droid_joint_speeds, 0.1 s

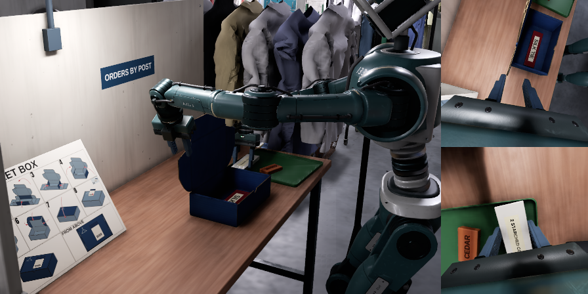R joints 57 40 -68 60 80 -73 -68, 547 -307 24, 1 20 -98, 99 -14 -2, 54. L joints 92 33 -95 58 118 -80 -73, 595 190 243, -3 -43 -90, -100 8 0, 36. Torso joints 438. Base. Camera 69 1440 738, 29 -90 -34, -95 -31 1

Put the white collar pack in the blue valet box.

[0.03, 0.29, 0.05, 0.89, -0.05, -0.23, 0.62, 0.54, 0.00, -0.02, 0.00, -0.04, 0.00, -0.01, -0.01, 0.67, -0.001, 0.000, 0.000, 0.00]
